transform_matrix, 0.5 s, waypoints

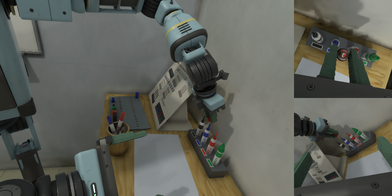R 420 332 243, 7 99 -10, 75 -12 -65, 110. L 344 683 189, 15 47 -87, 95 -32 -1, 19. Base. Camera 563 194 503, -68 55 -49, 58 81 11
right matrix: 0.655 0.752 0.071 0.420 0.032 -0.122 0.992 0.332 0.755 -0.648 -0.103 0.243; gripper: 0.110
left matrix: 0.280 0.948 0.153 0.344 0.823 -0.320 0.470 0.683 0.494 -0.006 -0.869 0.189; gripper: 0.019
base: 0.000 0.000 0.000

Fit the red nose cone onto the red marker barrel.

right matrix: 0.654 0.753 0.072 0.421 0.031 -0.121 0.992 0.332 0.756 -0.646 -0.103 0.244
left matrix: 0.394 0.890 0.230 0.383 0.771 -0.456 0.445 0.689 0.501 0.002 -0.866 0.165; gripper: 0.000
